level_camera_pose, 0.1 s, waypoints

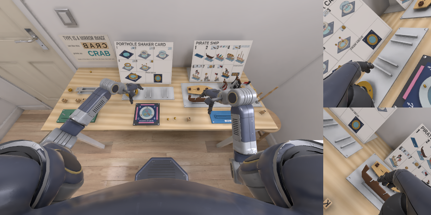R 256 523 351, 0 100 0, -18 0 98, 96, tips 15 -12 123, 21 106 124, 4 106 125, -13 107 122, -28 104 102. L -176 592 457, 5 100 0, -44 2 -90, 96, tips 15 6 124, 23 -122 116, 4 -123 122, -9 -37 59, -21 -38 54. Base. Head 0 58. Camera 666, 0 85 53, 100 0 0
R564631338500600500482500598096t500500500i500500500m500500500r500500500l500500500 L456648364505600500456502410096t500500500i500500500m500500500r500500500l500500500 B500500500 E500500

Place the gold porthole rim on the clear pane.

R564631338500600500483500598096 L445650378502600500429501430096t499501500m500501500l501500501 E497500
